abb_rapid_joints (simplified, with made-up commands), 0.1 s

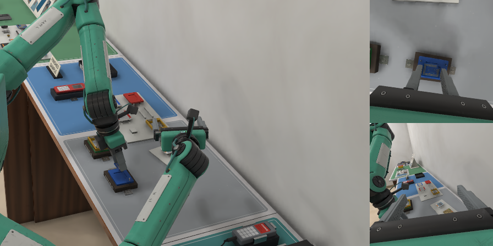R joints 64 19 -51 92 -64 48 -48, 604 112 262, -7 100 -7, 100 7 5, 110. L joints -49 140 43 136 -99 59 113, 453 206 65, 28 6 -96, 39 -92 6, 39. Torso joints 528. Base. Camera 453 -1234 1021, 11 87 -49, 99 -8 8
T_ROB_R: MoveAbsJ [64.2,18.7,-50.7,91.6,-63.7,47.7,-48.2], v10, fine, tool0;
T_ROB_R: g_MoveTo 110.0;
T_ROB_L: MoveAbsJ [-48.8,139.7,42.9,136.1,-98.6,59.0,113.3], v10, fine, tool0;
T_ROB_L: g_MoveTo 39.3;
Set_torso [527.8];
Set_base [0.0,0.0,0.0];

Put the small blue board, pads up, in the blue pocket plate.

T_ROB_R: MoveAbsJ [64.2,18.7,-50.7,91.7,-63.7,47.7,-48.1], v10, fine, tool0;
T_ROB_L: MoveAbsJ [-51.5,141.5,42.7,136.0,-101.9,57.9,116.8], v150, fine, tool0;
T_ROB_L: g_MoveTo 36.2;
Set_base [-0.1,-0.1,0.0];
